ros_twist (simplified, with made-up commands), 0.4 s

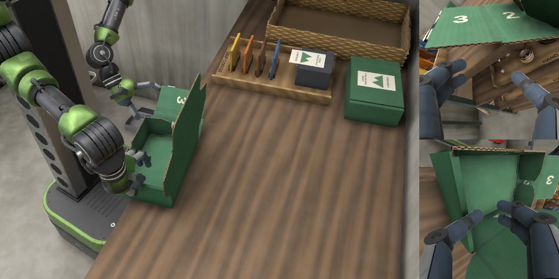R 472 -198 917, -13 66 -74, -29 69 66, 19, tips 0 -17 145, 12 19 146, -12 19 147. L 305 73 844, 85 35 -40, -2 -72 -69, 63, tips 0 41 145, 12 -39 147, -12 -39 146. Base. Camera 933 -601 1687, -36 56 -74, 84 54 0

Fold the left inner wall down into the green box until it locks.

right_twist: {linear: {x: -0.001, y: 0.000, z: 0.001}, angular: {x: 0.00, y: 0.00, z: 0.00}}
right_gripper: {position: 0.032}
right_thumb: {thumb_x: 0.000, thumb_y: -0.004, thumb_z: 0.001}
right_index: {index_x: 0.000, index_y: 0.000, index_z: 0.000}
right_middle: {middle_x: 0.000, middle_y: 0.000, middle_z: 0.000}
left_twist: {linear: {x: 0.066, y: -0.014, z: 0.044}, angular: {x: 0.16, y: -0.20, z: -0.36}}
left_gripper: {position: 0.065}
left_thumb: {thumb_x: 0.000, thumb_y: 0.000, thumb_z: 0.000}
left_index: {index_x: 0.000, index_y: -0.004, index_z: 0.000}
left_middle: {middle_x: 0.000, middle_y: -0.004, middle_z: 0.000}
cmd_vel: {linear: {x: 0.000, y: 0.000}, angular: {z: 0.000}}
